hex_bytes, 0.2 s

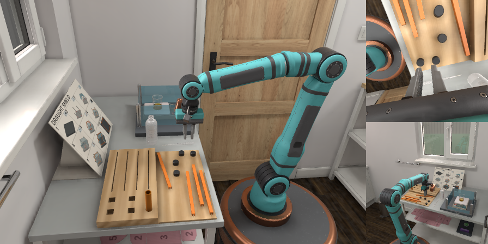R 39 649 1005, 0 100 0, -100 0 -9, 19. Base. Camera 1572, 1 50 87, 100 -2 0

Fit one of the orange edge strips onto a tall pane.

94B811851800800800D47800800800
